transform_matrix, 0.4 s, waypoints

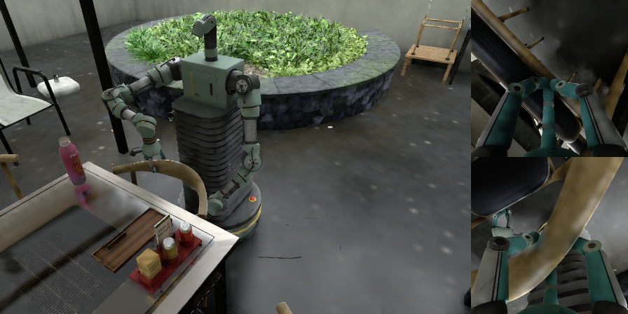R 423 -83 724, -1 1 -100, -84 -55 0, 30, tips 0 -27 145, 14 15 144, -16 14 144. L 506 134 411, 68 -35 -65, -57 30 -76, 0, tips 0 9 145, 10 -4 146, -2 -3 142. Base. Camera 1276 921 1660, -69 -44 -57, -53 85 -1
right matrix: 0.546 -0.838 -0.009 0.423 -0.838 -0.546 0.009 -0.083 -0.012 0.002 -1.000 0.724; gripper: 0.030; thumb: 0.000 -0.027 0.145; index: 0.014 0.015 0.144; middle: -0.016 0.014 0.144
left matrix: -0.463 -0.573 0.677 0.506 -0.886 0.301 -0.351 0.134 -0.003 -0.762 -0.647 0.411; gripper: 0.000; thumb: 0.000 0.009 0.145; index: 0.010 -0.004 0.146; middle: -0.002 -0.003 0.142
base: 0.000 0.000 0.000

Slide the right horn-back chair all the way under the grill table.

right matrix: 0.552 -0.834 -0.003 0.427 -0.834 -0.552 0.009 -0.084 -0.009 -0.002 -1.000 0.740; gripper: 0.040; thumb: 0.000 -0.032 0.146; index: 0.020 0.017 0.144; middle: -0.022 0.016 0.144
left matrix: -0.467 -0.573 0.674 0.477 -0.884 0.303 -0.355 0.144 -0.001 -0.761 -0.648 0.422; thumb: 0.000 0.007 0.144; index: 0.006 -0.002 0.145; middle: -0.006 -0.007 0.145
